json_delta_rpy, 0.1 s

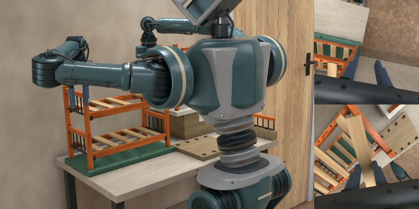R 524 -85 1132, -1 0 -100, -48 -88 0, 29. L 449 286 1080, 1 1 -100, 0 100 1, 40. Base. Camera -863 927 1406, 78 -58 -23, -61 -79 -4

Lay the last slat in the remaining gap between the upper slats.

{"right": {"position": {"x": 8.9, "y": 11.1, "z": -9.9}, "rotation": {"roll": 0.2, "pitch": -0.1, "yaw": 4.2}, "grip": 0.16}}
